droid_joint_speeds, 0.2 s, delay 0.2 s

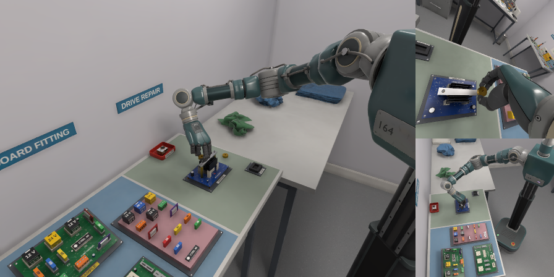R joints 12 61 -14 70 95 -99 -120, 374 -449 119, 0 0 -100, -31 95 0, 18, tips 15 28 124, 23 61 125, 6 60 125, -10 41 57, -22 41 51. Torso joints 889. Base. Camera 542 304 681, -21 -82 -53, -97 24 1

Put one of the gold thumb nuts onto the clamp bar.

[0.05, -0.02, -0.03, -0.02, -0.02, -0.04, 0.02, 0.97, 0.000, 0.000, 0.000, 0.000, 0.000, 0.000, 0.000, 0.000, 0.000, 0.000, 0.000, 0.000, 0.000, 0.000, 0.000, 0.000, 0.000, 0.000, 0.00]
